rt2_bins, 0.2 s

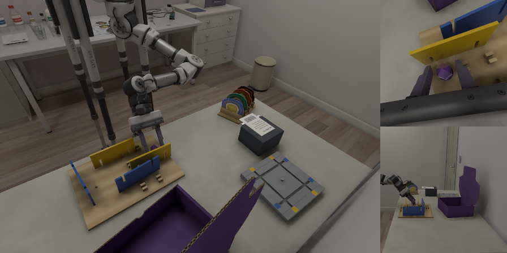R 745 -227 43, 67 -18 -72, -27 -96 -1, 46. Base. Camera 1187 -496 587, -53 53 -66, 69 73 3

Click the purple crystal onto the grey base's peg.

0 128 128 128 128 128 128 241 128 128 128
